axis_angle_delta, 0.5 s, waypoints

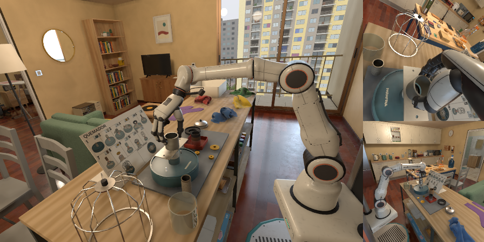R 668 -51 1026, 0 -1 -100, 72 69 -1, 58, tips 22 24 177, 34 103 178, 9 103 178, -14 61 80, -31 59 72. Camera 455 656 1426, 20 -89 -40, -98 -18 -8

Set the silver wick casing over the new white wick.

position: 0.1 0.0 -2.8; rotation: -0.03 -0.06 -1.00 1.3; gripper: 4.3; thumb: 0.1 1.6 -0.2; index: -0.1 -0.7 -0.1; middle: 0.0 -0.9 -0.3; ring: 0.0 0.0 -0.1; little: 0.1 -0.1 0.0
